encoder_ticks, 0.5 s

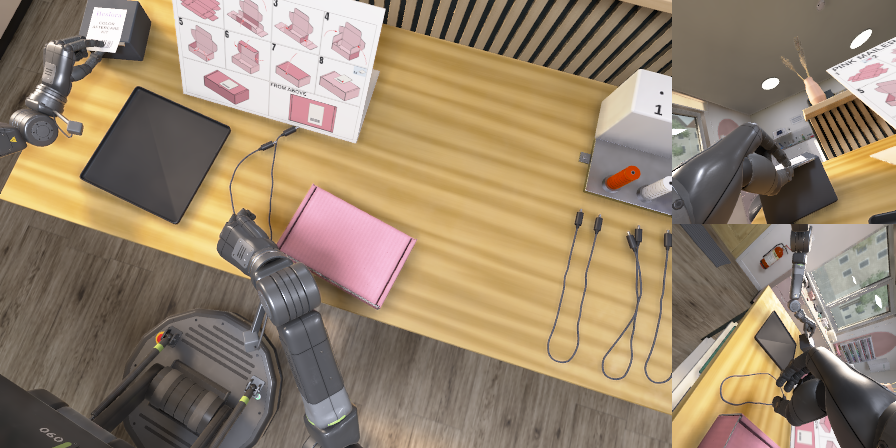R joints 45 39 -33 111 80 -76 -50, 454 -110 1025, 36 13 -92, -6 99 11, 13, tips 15 33 124, 21 61 125, 4 61 125, -13 61 122, -28 64 109. L joints 61 54 -95 65 -67 -43 169, 665 437 941, 86 -5 -51, -50 -21 -84, 0, tips 15 -42 123, 16 -54 125, 6 -44 66, -9 -40 58, -21 -40 53. Torso joints 344. Base. Camera 395 -325 1823, 19 12 -97, 49 -87 -1
2563,2488,1669,3314,2955,1180,1483,13,15,33,124,21,61,125,4,61,125,-13,61,122,-28,64,109,2739,2663,970,2790,1285,1557,3971,0,15,-42,123,16,-54,125,6,-44,66,-9,-40,58,-21,-40,53,344,0,0,2048

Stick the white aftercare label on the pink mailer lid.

2562,2489,1670,3316,2955,1181,1484,13,15,33,124,21,61,125,4,61,125,-13,62,122,-28,64,109,2757,2690,982,2836,1312,1576,3930,0,16,-50,121,18,-43,121,6,-44,63,-10,-41,56,-21,-41,51,344,0,0,2048
